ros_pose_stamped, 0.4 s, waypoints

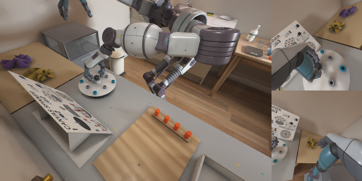R 747 -104 1160, 0 0 -100, 100 0 0, 119, tips 21 -14 152, 30 130 154, 6 130 155. L 762 171 907, -1 -1 -100, -100 -2 1, 35, tips 21 -30 153, 34 -86 155, 9 -86 154. Camera 861 782 1405, -37 -58 -72, -87 48 6
right_pose: {position: {x: 0.7474, y: -0.1038, z: 1.1600}, orientation: {x: 0.707, y: 0.707, z: -0.001, w: 0.000}}
right_gripper: {position: 0.1190}
right_thumb: {thumb_x: 0.0213, thumb_y: -0.0136, thumb_z: 0.1519}
right_index: {index_x: 0.0299, index_y: 0.1296, index_z: 0.1536}
right_middle: {middle_x: 0.0057, middle_y: 0.1303, middle_z: 0.1545}
left_pose: {position: {x: 0.7617, y: 0.1714, z: 0.9073}, orientation: {x: 0.714, y: -0.700, z: 0.003, w: 0.007}}
left_gripper: {position: 0.0348}
left_thumb: {thumb_x: 0.0212, thumb_y: -0.0304, thumb_z: 0.1528}
left_index: {index_x: 0.0340, index_y: -0.0856, index_z: 0.1547}
left_middle: {middle_x: 0.0088, middle_y: -0.0856, middle_z: 0.1543}

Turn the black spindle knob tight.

right_pose: {position: {x: 0.7473, y: -0.1048, z: 1.1597}, orientation: {x: 0.707, y: 0.707, z: 0.000, w: 0.000}}
right_index: {index_x: 0.0300, index_y: 0.1295, index_z: 0.1536}
right_middle: {middle_x: 0.0057, middle_y: 0.1302, middle_z: 0.1545}
left_pose: {position: {x: 0.7624, y: 0.1686, z: 0.9070}, orientation: {x: 0.941, y: -0.338, z: 0.000, w: 0.001}}
left_gripper: {position: 0.0347}
left_thumb: {thumb_x: 0.0214, thumb_y: -0.0305, thumb_z: 0.1528}
left_index: {index_x: 0.0339, index_y: -0.0854, index_z: 0.1546}
